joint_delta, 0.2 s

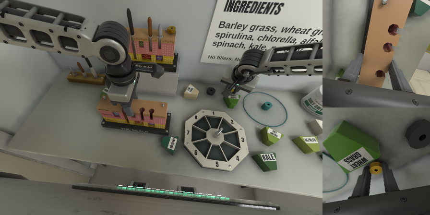R joints 92 39 -126 91 -115 54 -88, 528 -262 19, 33 -17 -93, 44 90 -1, 23. L joints 98 39 -109 122 87 -74 -10, 348 120 116, 1 0 -100, -100 5 -1, 51. Torso joints 421. Base. Head 5 57. Camera 110 6 481, 54 5 -84, 9 -100 0

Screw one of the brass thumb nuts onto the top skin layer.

R519508505519510517496477 L501501501501501499500511
